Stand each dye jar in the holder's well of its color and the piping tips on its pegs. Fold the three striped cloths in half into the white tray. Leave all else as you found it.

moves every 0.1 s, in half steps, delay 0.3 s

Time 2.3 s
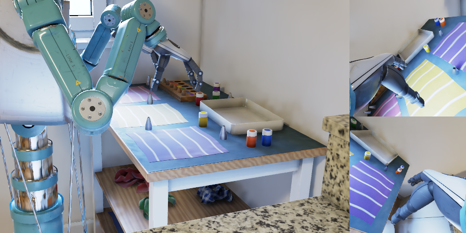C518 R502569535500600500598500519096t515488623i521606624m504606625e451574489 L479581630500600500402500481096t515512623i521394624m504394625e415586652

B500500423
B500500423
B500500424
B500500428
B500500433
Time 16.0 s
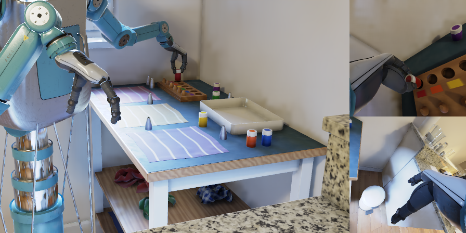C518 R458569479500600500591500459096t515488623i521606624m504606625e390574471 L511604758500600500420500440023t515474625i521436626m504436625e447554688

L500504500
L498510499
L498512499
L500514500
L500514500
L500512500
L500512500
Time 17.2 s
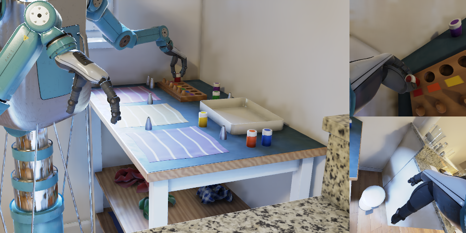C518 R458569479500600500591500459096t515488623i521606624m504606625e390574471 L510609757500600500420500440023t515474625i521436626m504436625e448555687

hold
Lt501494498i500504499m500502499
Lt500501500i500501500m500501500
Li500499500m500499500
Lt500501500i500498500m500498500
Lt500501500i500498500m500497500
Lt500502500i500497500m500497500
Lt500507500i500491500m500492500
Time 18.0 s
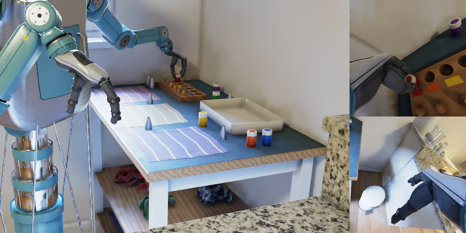C518 R458569479500600500591500459096t515488623i521606624m504606625e390574471 L510609757500600500420500440026t515476625i521435626m504435625e448555687

Li500490499m500491500
Lt500505499
Li500497500
hold
hold
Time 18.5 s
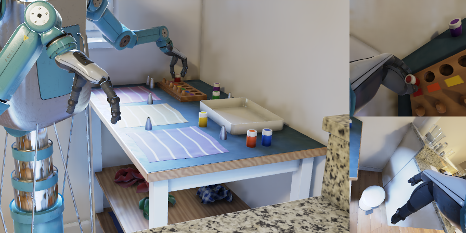C518 R458569479500600500591500459096t515488623i521606624m504606625e390574471 L510609757500600500420500440041t515482625i521425625m504426625e448555687

hold
Lt500499500
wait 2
L500494500
L500486500
L500472500
L499458497
L504448483500502500500
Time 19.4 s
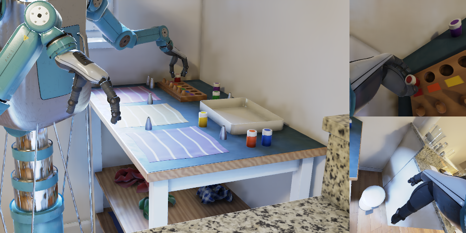C518 R458569479500600500591500459096t515488623i521606624m504606625e390574471 L510607757500600500420500440043t515482624i521424626m504424625e448555687

L509448465500508500500
L513462441500512500500
L516480422498516499500
L519494411498518499500
L521498408497520501500
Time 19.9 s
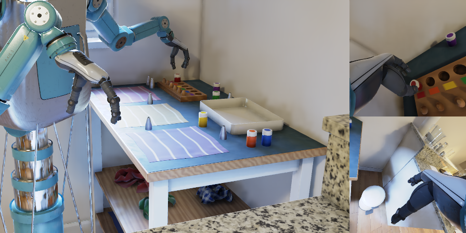C518 R458569479500600500591500459096t515488623i521606624m504606625e390574471 L512596751500600501418500443043t515482624i521424626m504424625e443558686

L523498409499520502500
L523496409499520502500
L521496408498518499500
L521496408498518499500
L521496411497520501500
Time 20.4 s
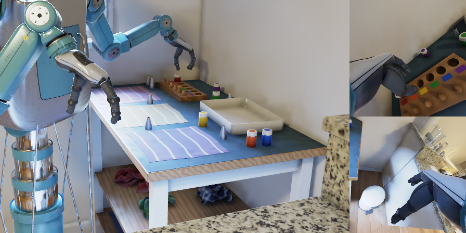C518 R458569479500600500591500459096t515488623i521606624m504606625e390574471 L517594727499600501409500458043t515482624i521424626m504424625e438566680

L521496411497520501500
L521498411498518499500
L523496409498518499500
L523496409499520502500
L521498411499520502500
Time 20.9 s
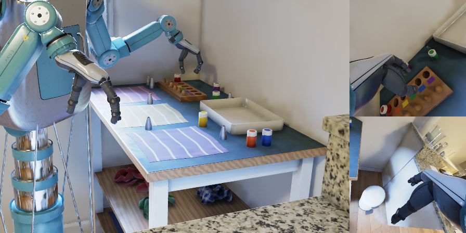C518 R458569479500600500591500459096t515488623i521606624m504606625e390574471 L523593703500600501404500474043t515482624i521424626m504424625e437571675

L523498412498518499500
L524498410498518499500t500501500m501499500
L524498410500520500500
L523498412500520500500
L525498413498520499500
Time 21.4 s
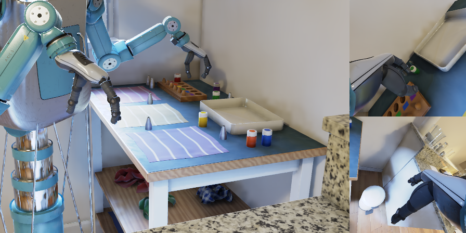C518 R458569479500600500591500459096t515488623i521606624m504606625e390574471 L529592679500600500400500490044t515482624i521424626m504424625e440574672

L526500411497518501500i500499500
L526500411499518502500
L526500411500520500500
L526500411498520499500
L528502412498520499500
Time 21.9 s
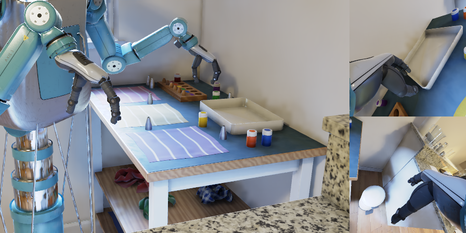C518 R458569479500600500591500459096t515488623i521606624m504606625e390574471 L535592656499600500400499508045t515483624i521423626m505423625e447575668

L528504412498518499500
L529502411498518499500t500501500m500499500
L529502411500520500500
L529502414500520500500i500499500
L529504414498520499500
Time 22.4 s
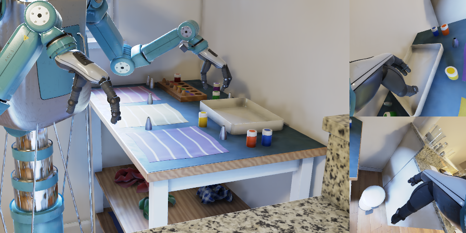C518 R458569479500600500591500459096t515488623i521606624m504606625e390574471 L542593633500600500403500525045t515483624i521423626m505423625e458575661

L529506414498520499500t500501500
L530506412500520500500
L530504412500518500500m500499500
L530504412498518499500
L529504414498520499500i500499500
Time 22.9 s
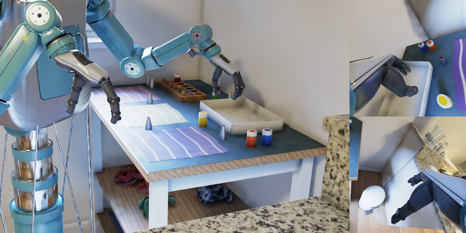C518 R458569479500600500591500459096t515488623i521606624m504606625e390574471 L550594610500600501409499542047t515484624i521422626m505422625e470573650

L529504414498520499500
L530504412498520499500t500501500
L530504412498518499500
L530506416500518500500
L525518427500516500500
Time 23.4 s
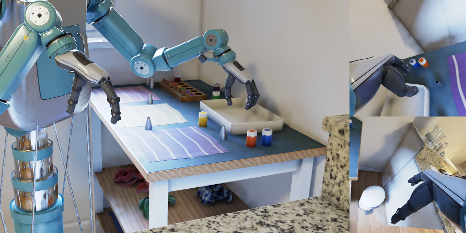C518 R458569479500600500591500459096t515488623i521606624m504606625e390574471 L558595586500600500418500558048t515485624i521421626m505421625e481569635

L520532441499514497500t500499500i500501500
L512546465m500501500
L504550486498502499500
L500548500t500499500i500501500
L499540502
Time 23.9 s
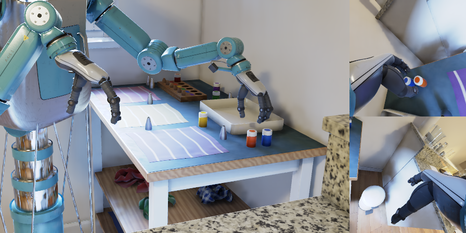C518 R458569479500600500591500459096t515488623i521606624m504606625e390574471 L564601569500600500426500568048t515485624i521422626m505422625e486564622

L500528500
L500518500
L500510500
hold
hold
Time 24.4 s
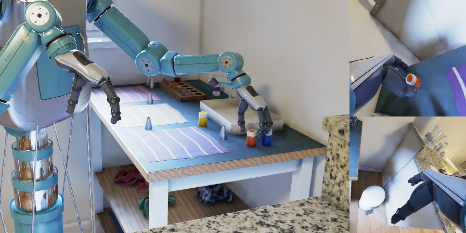C518 R458569479500600500591500459096t515488623i521606624m504606625e390574471 L564610569500600500426500568047t515484624i521423626m505422625e485565621

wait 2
L501500498t500496500i500506500m500505500
L504500498
Lt500496500i500506500m500505500
L501498498t500496500i500506500m500505500
Li500506500m500505500
Lt500496500i500506500m500505500
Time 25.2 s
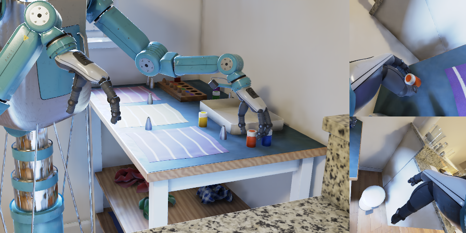C518 R458569479500600500591500459096t515488623i521606624m504606625e390574471 L565611569500600500426500568039t515481624i521428626m505427625e485565621

Lt500496500i500506500m500505500
Lt500496500i500506500m500505500
Lt500501500i500501499m500505500
L500498500m500505500
L499492502m499502500
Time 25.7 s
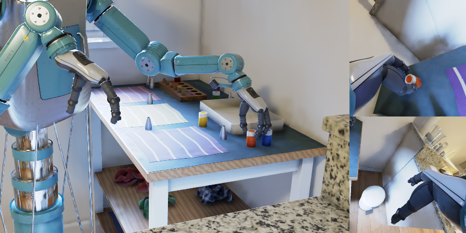C518 R458569479500600500591500459096t515488623i521606624m504606625e390574471 L565611569500600500426500568026t515476624i521436626m505434625e485565620

L499480502t500493499i500505499m500500499
L500466500t501489498i500507499m500500499
L503450499t500493499i500505499
L502438501t500494499i499505499
L496436509502498501500t501493499i499506499m500502499
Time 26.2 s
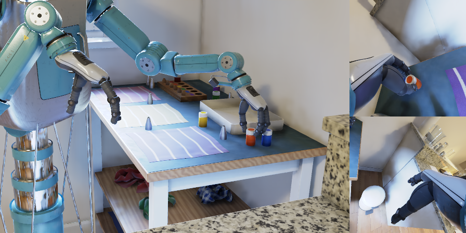C518 R458569479500600500591500459096t515488623i521606624m504606625e390574471 L564608569500600500426500568025t515477624i521437625m504437625e486565621

L490438525500494500500t501492499
L483452547500490500500
L476474568500486500500i500507498
L473490580501482503500t501491498
L471496586501482503500t501490497i499508497m500502499
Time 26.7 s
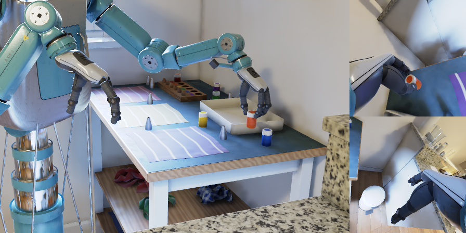C518 R458569479500600500591500459096t515488623i521606624m504606625e390574471 L563592572501600500424501566024t515476624i521437626m504437625e487564626

L471498586500482500500t501489497i499508497e463526555
L469500585500482500500t501489498
L469498585500480500500
L471498586502480501500
L471498586502482501500
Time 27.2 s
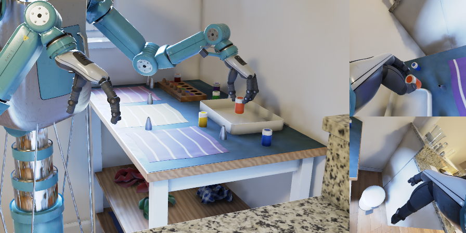C518 R458569479500600500591500459096t515488623i521606624m504606625e390574471 L556590593501600500415501553023t515476624i521438625m504437625e477571641

L471498586501482503500
L471498586499482502500
L471498586500480500500
L471498586502480501500
L471498586502482501500
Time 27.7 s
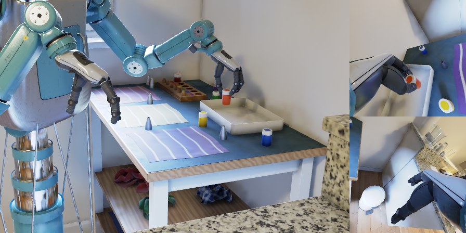C518 R458569479500600500591500459096t515488623i521606624m504606625e390574471 L548589616500600500407500537023t515476624i521438625m504437625e467573655

L471500586502482501500
L472500588500480500500
L475500587500480500500e459502521
L475500587502482501500e462502518
L474500589502482501500
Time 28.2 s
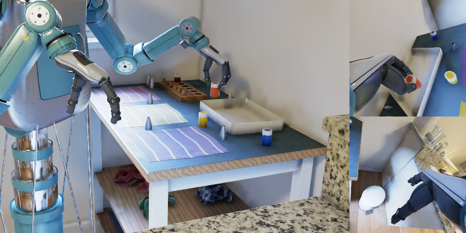C518 R458569479500600500591500459096t515488623i521606624m504606625e390574471 L540589639500600500402500521023t515476624i521438625m504437625e455574666

L474500589502482501500
L475500587502482501500
L475500587500480500500
L477500588500480500500
L477500588502482501500
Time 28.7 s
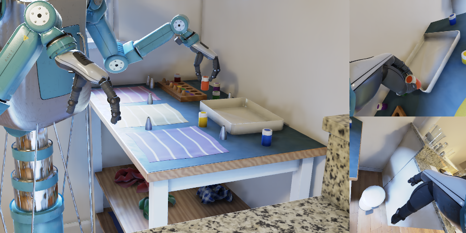C518 R458569479500600500591500459096t515488623i521606624m504606625e390574471 L534589663500600500400500504023t515476624i521438625m504437625e445573670

L479502589502482501500
L480502588500482500500
L480500588500482500500
L479500589502480501500
L480502590503480499500i499509497m500501500
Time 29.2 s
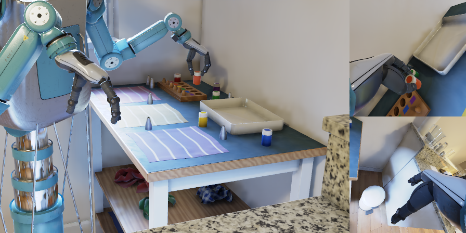C518 R458569479500600500591500459096t515488623i521606624m504606625e390574471 L528589684500600500401500488023t515476624i521438625m504437625e440572673

L481502589503482499500
L481502589502482501500
L481502589502482501500
L481502589500482500500
L481502589500482500500
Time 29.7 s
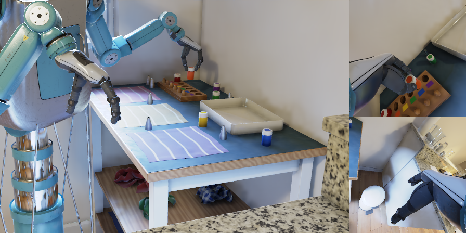C518 R458569479500600500591500459096t515488623i521606624m504606625e390574471 L522590709500600500404500470023t514476624i521438625m504437625e438568678

L481502589503480499500
L481502589503480499500
L483508583502482501500
L486520568500486500500
L490530547501490498500
